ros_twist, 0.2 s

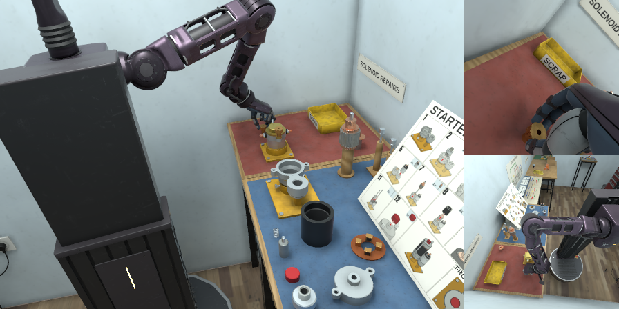R 230 -502 43, -1 0 -100, -9 -100 0, 16, tips 12 25 104, 20 54 105, 5 55 105, -8 35 47, -18 35 43. Base. Camera -776 -179 645, 81 -16 -56, -27 -96 -11

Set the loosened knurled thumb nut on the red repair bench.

twist: {linear: {x: 0.003, y: 0.000, z: -0.041}, angular: {x: 0.00, y: 0.00, z: 0.00}}
gripper: {position: 0.002}
thumb: {thumb_x: 0.000, thumb_y: 0.000, thumb_z: 0.000}
index: {index_x: 0.000, index_y: 0.000, index_z: 0.000}
middle: {middle_x: 0.000, middle_y: 0.000, middle_z: 0.000}
ring: {ring_x: 0.000, ring_y: 0.000, ring_z: 0.000}
little: {little_x: 0.000, little_y: 0.000, little_z: 0.000}
cmd_vel: {linear: {x: 0.000, y: 0.000}, angular: {z: 0.00}}
